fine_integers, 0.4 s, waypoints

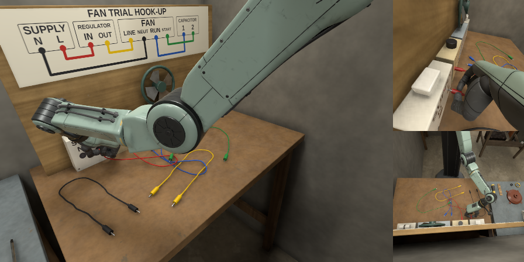R 685 277 47, 40 16 -90, 8 -99 -14, 0, tips 23 41 129, 25 66 131, 8 54 76, -13 52 67. Base. Camera -18 317 465, 75 -46 -48, -54 -84 -4
68471,27732,4653,-29206,-692,-6282,28,2338,4076,12851,2511,6619,13106,813,5409,7557,-1338,5194,6741,0,0,0

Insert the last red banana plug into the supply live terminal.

69391,27837,4721,-29225,-896,-6050,0,2574,5682,12051,2789,5069,12113,813,5359,7707,-1338,5094,6841,4,0,-3
